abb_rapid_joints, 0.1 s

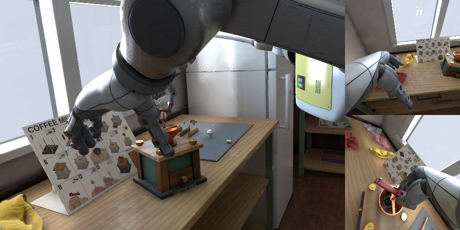R joints 87 67 -76 122 -116 75 -101, 548 -157 264, 0 0 -100, 100 2 0, 18, tips 16 32 134, 25 67 135, 7 67 135, -11 46 60. L joints 23 80 0 105 111 -67 12, 582 418 343, -9 -50 -86, -94 33 -10, 104, tips 9 10 133, 25 -112 135, 6 -113 135, -11 -113 131. Torso joints 750. Base. Camera 514 845 473, 0 -97 -23, -100 2 -8
T_ROB_R: MoveAbsJ [87.4,66.6,-75.9,122.3,-116.3,75.4,-101.1], vmax, fine, tool0;
T_ROB_R: g_MoveTo 18.3;
T_ROB_R: Set_thumb [15.5,32.1,133.9];
T_ROB_R: Set_index [25.4,66.5,135.4];
T_ROB_R: Set_middle [7.2,66.6,135.0];
T_ROB_R: Set_ring [-10.8,46.2,60.2];
T_ROB_L: MoveAbsJ [22.6,79.9,0.0,104.9,110.5,-67.0,12.3], vmax, fine, tool0;
T_ROB_L: g_MoveTo 103.7;
T_ROB_L: Set_thumb [8.8,9.9,133.1];
T_ROB_L: Set_index [24.9,-112.5,134.8];
T_ROB_L: Set_middle [6.5,-112.6,135.3];
T_ROB_L: Set_ring [-11.3,-113.1,131.3];
Set_torso [750.3];
Set_base [0.0,0.0,0.0];

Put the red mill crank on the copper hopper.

T_ROB_R: MoveAbsJ [87.3,66.8,-75.8,122.3,-116.5,75.2,-101.0], vmax, fine, tool0;
T_ROB_R: g_MoveTo 3.6;
T_ROB_R: Set_thumb [17.1,56.4,124.9];
T_ROB_R: Set_index [23.9,53.0,130.5];
T_ROB_R: Set_middle [6.0,55.4,130.1];
T_ROB_R: Set_ring [-10.8,45.4,60.7];
T_ROB_L: MoveAbsJ [22.6,79.9,0.0,104.8,110.5,-67.1,12.3], vmax, fine, tool0;
